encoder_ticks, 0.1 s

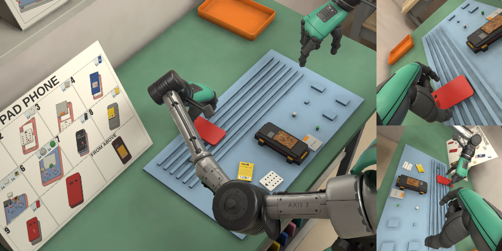R joints 90 73 -86 124 100 -57 -18, 396 -153 173, -2 -1 -100, 40 92 -2, 52, tips 15 1 125, 16 91 125, 6 44 74, -10 40 67, -22 39 60. L joints 59 27 -50 67 86 -79 -63, 550 101 50, -2 0 -100, -2 100 0, 45, tips 15 -6 124, 15 -87 125, 6 -44 74, -10 -40 66, -21 -39 60. Torso joints 299. Base. Camera -29 835 1180, 41 -48 -78, -77 -64 -1
3076,2875,1068,3463,3191,1404,1843,52,15,1,125,16,91,125,6,44,74,-10,40,67,-22,39,60,2719,2354,1479,2807,3029,1149,1330,45,15,-6,124,15,-87,125,6,-44,74,-10,-40,66,-21,-39,60,299,0,0,2048

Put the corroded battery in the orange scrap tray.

3060,2840,1062,3466,3173,1416,1843,37,15,12,112,16,79,109,6,44,75,-10,40,67,-21,39,60,2737,2354,1484,2835,3045,1102,1370,32,15,-16,124,15,-76,125,6,-44,74,-10,-40,66,-21,-39,59,299,0,0,2048
